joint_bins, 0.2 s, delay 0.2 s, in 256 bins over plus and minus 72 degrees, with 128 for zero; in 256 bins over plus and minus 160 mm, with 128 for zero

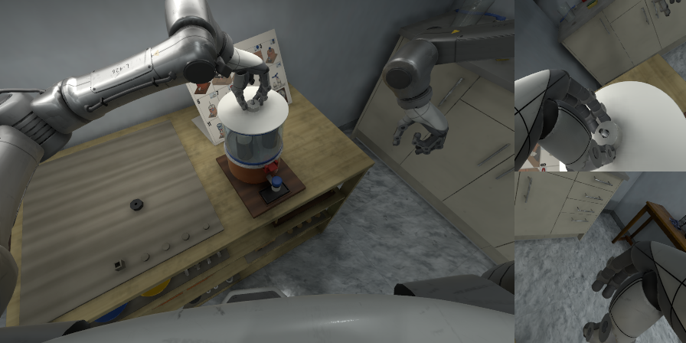R joints 90 79 -109 99 -94 96 -24, 490 -466 205, 0 0 -100, -51 -86 0, 42, tips 14 22 134, 26 79 135, 7 80 135, -11 44 71. L joints 67 37 -54 116 64 -73 28, 596 -43 298, 1 -2 -100, -52 86 -2, 24, tips 15 -28 134, 26 -70 135, 7 -67 135, -11 -47 60. Torso joints 781. Base. Head -6 55. Camera 128 -9 668, 56 -6 -83, -10 -100 0

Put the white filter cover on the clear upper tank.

128 128 128 128 128 128 128 103 128 128 128 128 128 128 128 128 128 128 128 128 128 128 128 128 128 128 128 60 129 143 132 130 118 131 128 122 130 128 128 128 128 128 128 128 128 128
